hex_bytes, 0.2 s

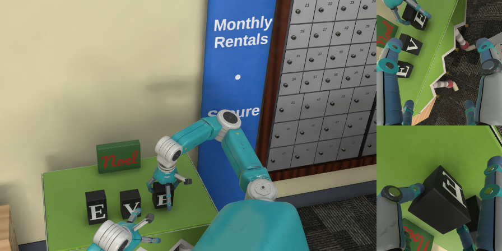R -45 1075 1303, -8 97 25, -96 -1 -29, 62, tips 0 -37 123, 86 0 117, 0 38 123, -84 0 118. L -118 998 993, 17 67 72, 97 0 -23, 126, tips 0 73 123, 73 0 123, 0 -73 123, -73 0 123. Camera 1769, 2 53 85, 100 -4 0

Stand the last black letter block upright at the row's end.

800800800800800800A0A800800800800800800800800800800800800800800800800800800000800800800800800800800800800800800800
